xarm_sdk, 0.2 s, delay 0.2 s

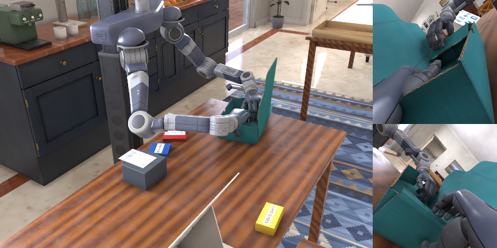R 536 -193 822, 22 53 -82, 6 83 55, 54, tips 15 12 124, 21 82 125, 4 82 125, -13 82 122, -27 83 110. L 545 -6 767, 20 -52 -83, -32 77 -56, 0, tips 60 -93 84, 23 -58 116, 5 -60 123, -12 -56 117, -31 -56 103. Base. Camera 820 -1570 1596, -31 82 -48, 94 34 -3
right.set_servo_cartesian([536.5, -192.8, 821.8, 146.2, 8.5, 170.0])
right.set_gripper_position(481)
right.move_thumb(15.0, 12.4, 123.9)
right.move_index(20.6, 81.8, 125.2)
right.move_middle(3.9, 81.7, 124.9)
right.move_ring(-12.7, 82.1, 121.8)
right.move_little(-27.5, 83.3, 109.8)
left.set_servo_cartesian([545.3, -5.9, 767.2, -146.2, -0.7, -157.6])
left.set_gripper_position(0)
left.move_thumb(60.0, -93.4, 83.9)
left.move_index(22.6, -58.1, 115.9)
left.move_middle(5.4, -60.1, 122.6)
left.move_ring(-12.0, -55.9, 117.1)
left.move_little(-31.5, -55.7, 103.3)
base.move(0.0, 0.0, 0.0)

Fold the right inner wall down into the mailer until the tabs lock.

right.set_servo_cartesian([536.8, -192.6, 820.6, 146.3, 8.5, 170.0])
right.set_gripper_position(476)
right.move_thumb(15.0, 12.1, 123.9)
right.move_index(21.6, 80.2, 125.2)
right.move_middle(3.9, 81.8, 124.9)
right.move_ring(-12.7, 82.4, 121.8)
right.move_little(-27.4, 83.4, 109.7)
left.set_servo_cartesian([549.3, -7.4, 762.3, -145.7, 2.1, -159.7])
left.move_thumb(59.9, -93.3, 84.0)
left.move_index(22.6, -57.5, 115.8)
left.move_middle(5.2, -60.2, 122.5)
left.move_ring(-11.8, -55.7, 116.7)
left.move_little(-31.5, -56.2, 103.2)
